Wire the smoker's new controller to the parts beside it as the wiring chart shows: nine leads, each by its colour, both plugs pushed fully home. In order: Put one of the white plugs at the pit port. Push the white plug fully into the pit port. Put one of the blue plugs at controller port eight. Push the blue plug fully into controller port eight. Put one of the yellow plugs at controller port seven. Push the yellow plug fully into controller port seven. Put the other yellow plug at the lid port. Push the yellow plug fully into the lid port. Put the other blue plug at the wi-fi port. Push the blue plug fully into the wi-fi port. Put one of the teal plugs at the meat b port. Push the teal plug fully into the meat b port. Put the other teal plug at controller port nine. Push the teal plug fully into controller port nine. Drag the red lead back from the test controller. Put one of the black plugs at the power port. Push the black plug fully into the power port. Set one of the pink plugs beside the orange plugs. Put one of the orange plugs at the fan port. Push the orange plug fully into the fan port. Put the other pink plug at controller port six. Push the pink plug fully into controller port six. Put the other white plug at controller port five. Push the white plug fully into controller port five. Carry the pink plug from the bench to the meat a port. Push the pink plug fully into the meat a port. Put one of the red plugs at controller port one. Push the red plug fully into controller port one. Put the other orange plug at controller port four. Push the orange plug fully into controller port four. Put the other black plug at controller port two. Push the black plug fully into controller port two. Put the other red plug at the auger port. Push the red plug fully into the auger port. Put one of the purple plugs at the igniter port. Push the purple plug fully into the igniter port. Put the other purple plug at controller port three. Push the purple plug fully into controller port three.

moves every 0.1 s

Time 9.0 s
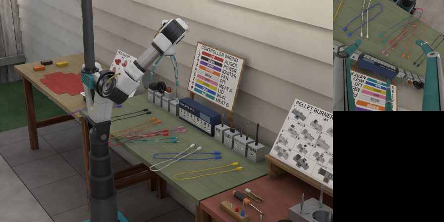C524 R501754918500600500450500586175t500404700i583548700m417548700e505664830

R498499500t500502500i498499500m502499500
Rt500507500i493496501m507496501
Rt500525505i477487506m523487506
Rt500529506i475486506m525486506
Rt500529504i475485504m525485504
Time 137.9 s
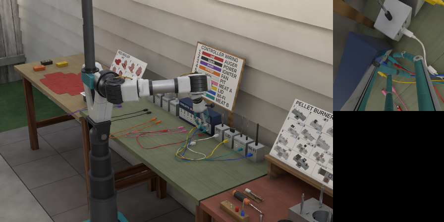C524 R557831920530593521424537446052t500557652i517513701m485512701e534726823

Rt500497502m498499501
Rt500497502i498499500m499499502
Rt500495503m501498502
Rt500495502
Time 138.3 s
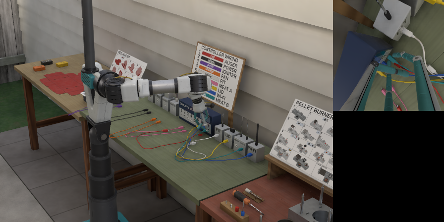C524 R557831919530593521424537446047t500554654i515512701m486510702e534726823

Rt500495502m502500500
Rm501502499
Rt500497503m500502499
Rt500498504m499501499
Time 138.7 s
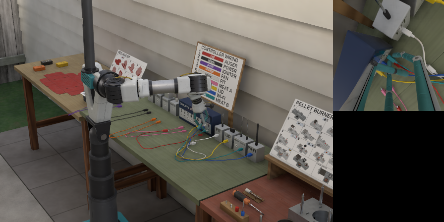C524 R557831919530593522424537446046t500552654i515512701m487511702e534726823

hold
R499498501t500500503
R493498497500500499500t500501501
R487499493501501498500t500502499e500495494
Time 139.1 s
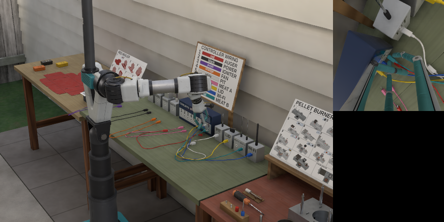C524 R556831919531593522424538446046t500553657i515512701m487511701e534726823

R483501490502501497500t500502497
R483502490502502496500t500501498i501499500m498500500
R487502493t500500499i502499499m497499499
Ri502499499
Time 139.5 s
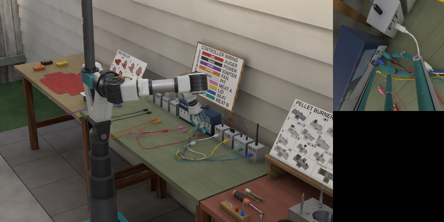C524 R552832916534591523425541449048t500554654i516511701m484511701e534724821

Rt500499500i502499499m498499499
Ri501499499
hold
hold
Ri489493500m511493500
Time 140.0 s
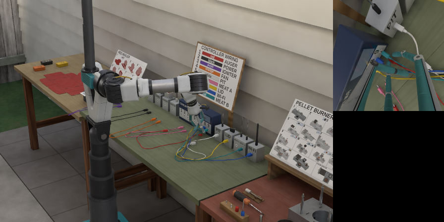C524 R552832916534591523425541449048t500553654i517510700m483510700e534724821

Ri486492499m514492498
Ri488493498
Ri492496497m507496497
Ri488494495m511494495
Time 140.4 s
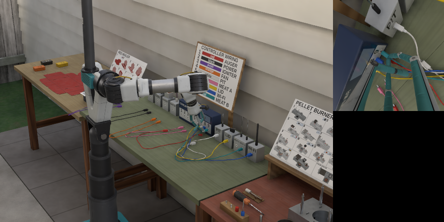C524 R552832916534591523425541449034t500553654i508504699m492504699e534724821

Ri484492493m516492493
Ri481490492m519490492
Ri478490490m522490490
Ri477491490m523491490
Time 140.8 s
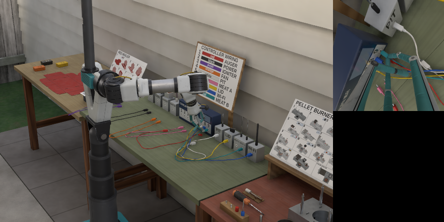C524 R551832916534591523425541449031t500553654i506501698m494501698e534724821

Ri476492489m525493489
hold
hold
hold
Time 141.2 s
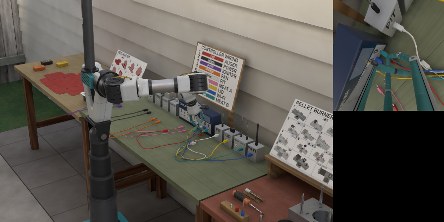C524 R551832916534591523425541449030t500553654i506501698m494501698e534724821

hold
R503498503
R505497505
R508496506
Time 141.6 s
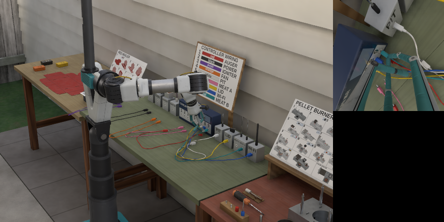C524 R552832916534591523425541449031t500553654i506503699m495503699e534724821

R509495507
R511495508i494498499m504497499
R511496509i492495497m506494498
R510497508i489490495m508489496
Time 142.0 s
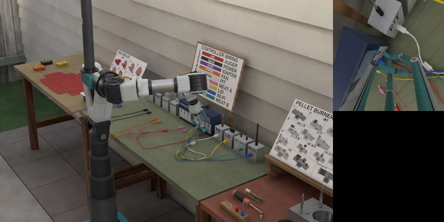C524 R553831917534592522424540448038t500553654i506510700m494510700e534724822

R508499506i487481492m511481493
Ri485474490m513474490
R506500505i487472489m513472489
R502501502
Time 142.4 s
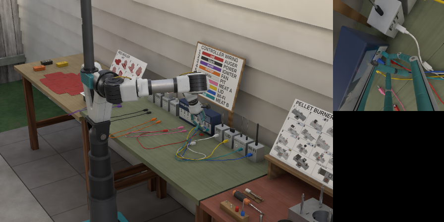C524 R553831917533592522424540448031t500553654i506502698m494502698e534725822

R499501500i495497498m506497498
R499500500i492499498m509499498
Ri489500498m512501498
Ri486498497m514499497
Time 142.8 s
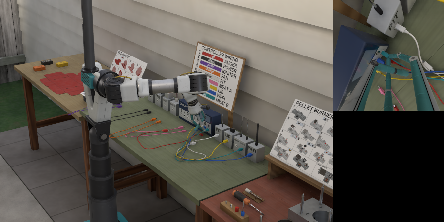C524 R553831917534591523425541449031t500553654i506503699m495503699e534724821

Ri483497496m516497496
Ri481495494m518496494
R500500501
Ri509505500m489507500
Ri512507499m489506498
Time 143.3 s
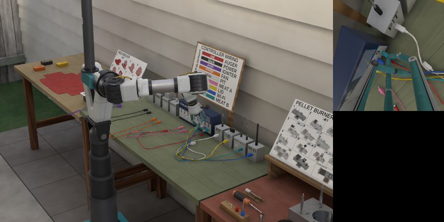C524 R553831917534591523425541449031t500553654i506503700m494504699e534724821

Ri511506499m490506498
Ri509505500m491505500
Ri502501500m498501501
Ri499499501m500499502
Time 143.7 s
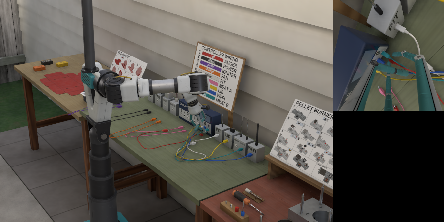C524 R553832917534591523425541449051t500553654i518510699m482511699e534725821

Rm503498501
Ri498499500
hold
hold
R496492498500501500500
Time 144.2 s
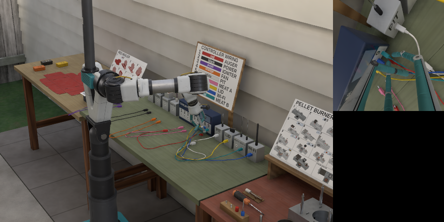C524 R553832917534591523425541449046t500553654i515509699m484509700e534725821

R491484496500503500500e499489495
R482476491500506500500
R473472485500510500500
R461476478500512500500
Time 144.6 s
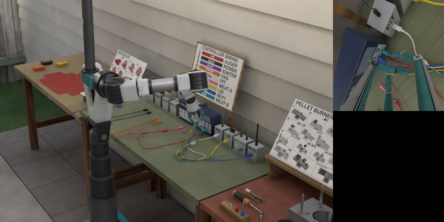C524 R549826914536591522422542453046t500553654i515509699m485509700e534720820

R452483473500514500500
R445491469500514499500e499490496
R442497468499514499500e499492503
R442502468499514499500e500497507
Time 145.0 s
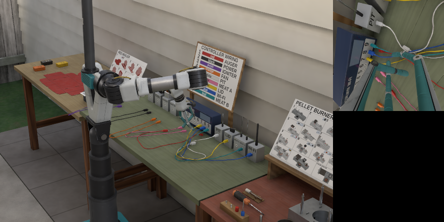C524 R534822905539591517416542465046t500553654i515509699m485509700e533717818

R444506469499514500500e500503512
R451509472500514500500e501509512
R460511477500513500500e501512514
R472513485500510500500e501512513
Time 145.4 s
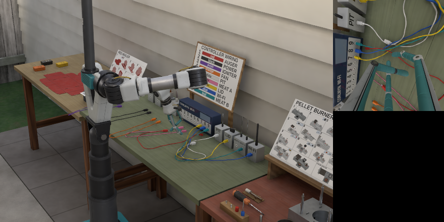C524 R519825895541590511412543477046t500553654i515509699m485509700e533718823

R482513491
R491509496
R494505498
hold
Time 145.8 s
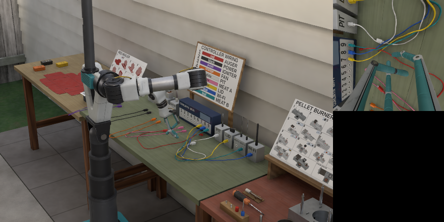C524 R515828893541591509411542482046t500553654i515509699m485509700e534721826

hold
hold
R499499500
hold
hold
Ri496498500m504498500
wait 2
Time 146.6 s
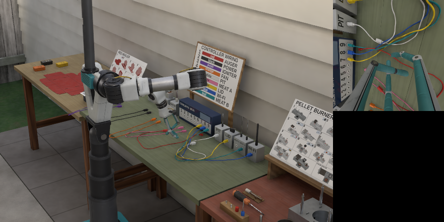C524 R514828893541591509411542482042t500553654i513507699m487507700e534721826

hold
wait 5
R504503503
R509508505
R515516507500499500500
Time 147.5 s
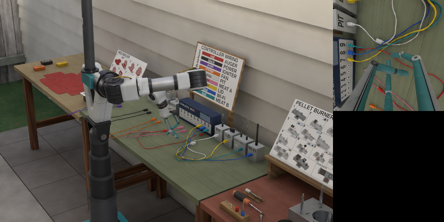C524 R515829893541591509411542482040t500553654i512507699m488507700e534722826

R518522508
R515525506
R510524504
R505518503500499499500e501510502
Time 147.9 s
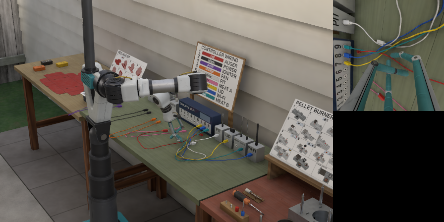C524 R521837895541591509411542481040t500553654i512507699m488507700e534726826

R501513502e501506502
hold
R499502501500500500500
hold
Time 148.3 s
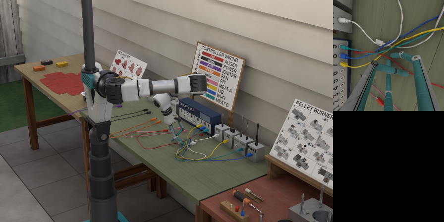C524 R521840896541591509412542481040t500553654i512507699m489507699e534728827

hold
hold
Ri489494498m511494498
Ri484491497m515492497
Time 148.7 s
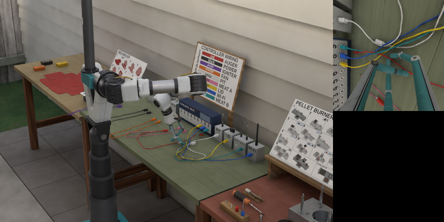C524 R521840896541591509411542481033t500553654i507504699m493504699e534728827

Ri489493498
Ri495498499
Ri496501499
hold
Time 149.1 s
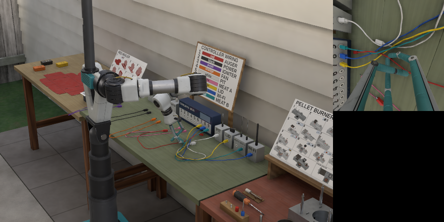C524 R521840896541591509411542481031t500553654i507501700m494500700e534728827

Ri496501498
hold
hold
hold
hold
